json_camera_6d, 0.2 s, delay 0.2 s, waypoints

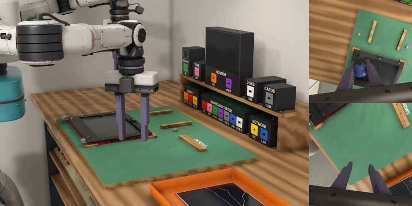R -54 83 1225, 2 97 25, 95 6 -30, 50. L -114 -122 1654, 2 97 26, 72 16 -67, 31. Base. Camera 489, -2 -97 -25
{"right": {"position": [-0.054, 0.083, 1.225], "rotation": [0.302, -0.247, 0.921, 0.953, 0.058, -0.297], "gripper": 0.050}, "left": {"position": [-0.114, -0.122, 1.654], "rotation": [0.691, -0.198, 0.695, 0.722, 0.163, -0.672], "gripper": 0.031}, "base": [0.000, 0.000, 0.000]}

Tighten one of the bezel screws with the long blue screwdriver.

{"right": {"position": [-0.054, 0.083, 1.226], "rotation": [0.292, -0.249, 0.923, 0.956, 0.054, -0.288], "gripper": 0.050}, "left": {"position": [-0.115, -0.120, 1.655], "rotation": [0.947, -0.096, 0.307, 0.321, 0.233, -0.918], "gripper": 0.000}, "base": [0.000, 0.000, -0.001]}
